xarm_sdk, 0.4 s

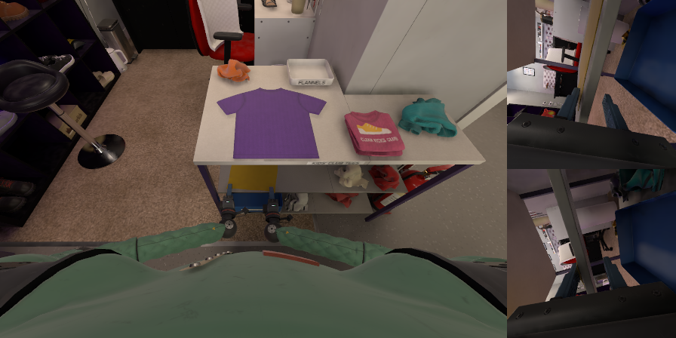R 526 -91 421, 99 0 -13, -13 0 -99, 44. L 543 118 422, 99 0 -13, -13 0 -99, 42. Base. Head 0 58. Camera 124 0 1291, 53 0 -85, 0 -100 0
right.set_servo_cartesian([525.6, -90.8, 421.5, -97.5, -0.1, -90.0])
right.set_gripper_position(336)
left.set_servo_cartesian([543.1, 117.7, 422.1, -97.7, 0.0, -89.7])
left.set_gripper_position(328)
base.move(0.0, 0.0, 0.0)
head.move(-0.1, 57.9)

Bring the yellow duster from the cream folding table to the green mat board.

right.set_servo_cartesian([516.7, -91.3, 420.3, -97.7, -0.2, -90.1])
right.set_gripper_position(333)
left.set_servo_cartesian([525.7, 118.5, 420.8, -98.0, 0.0, -89.7])
left.set_gripper_position(324)
